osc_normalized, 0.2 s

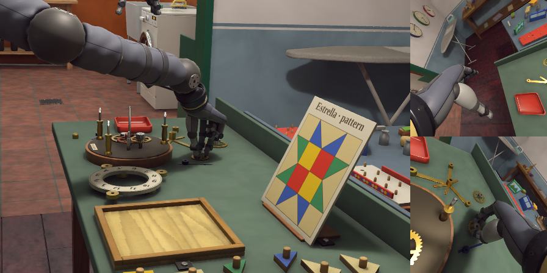R 602 -395 819, 2 1 -100, 91 41 2, 14, tips 15 31 125, 24 60 126, 7 61 126, -10 43 56, -22 42 51. L 630 -25 1109, 0 0 -100, -100 0 0, 96, tips 15 12 123, 21 -106 124, 4 -106 125, -13 -107 122, -28 -104 102. Base. Camera -137 -1465 1230, 55 79 -28, 83 -56 5

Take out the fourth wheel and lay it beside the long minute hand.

[-0.008, 0.004, 0.064, 0.000, 0.000, 0.000, 0.54, -0.001, -0.027, 0.000, 0.000, 0.030, 0.000, -0.003, 0.031, 0.000, 0.001, -0.004, 0.012, 0.000, 0.000, 0.000, 0.000, 0.000, 0.000, 0.000, 0.000, 0.000, -1.00, 0.000, 0.000, 0.000, 0.000, 0.000, 0.000, 0.000, 0.000, 0.000, 0.000, 0.000, 0.000, 0.000, 0.000, 0.000, 0.000, 0.000, 0.000]
